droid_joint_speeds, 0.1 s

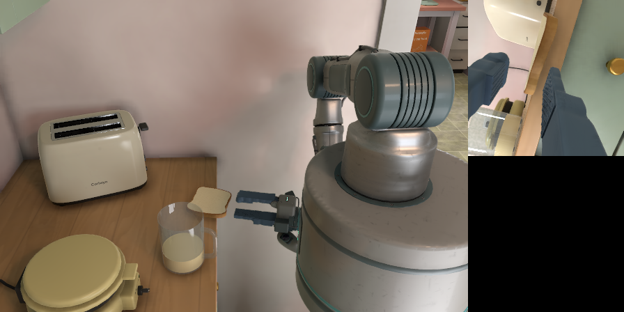R joints 63 102 111 -78 -98 -122, 380 -149 -10, 98 22 0, 0 1 -100, 41. Torso joints 423. Camera 37 704 740, 33 -78 -53, -92 -39 0

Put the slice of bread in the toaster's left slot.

[-0.15, -0.01, -0.06, 0.09, -0.05, 0.05, 0.55, 0.000]
